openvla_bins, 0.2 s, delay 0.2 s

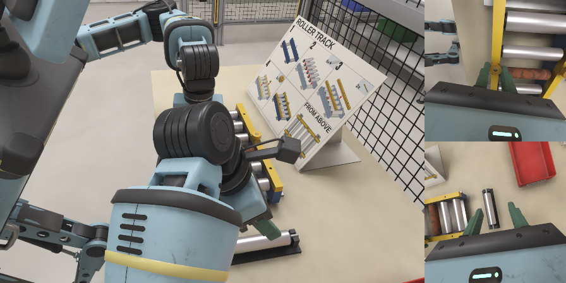R 83 115 467, 49 59 64, 20 64 -74, 55. L -36 -5 745, -4 76 65, 100 2 5, 24. Base. Camera 564, 4 -76 -65

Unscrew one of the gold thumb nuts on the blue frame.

128 128 128 128 128 128 127 128 128 128 127 128 127 91 128 128 128
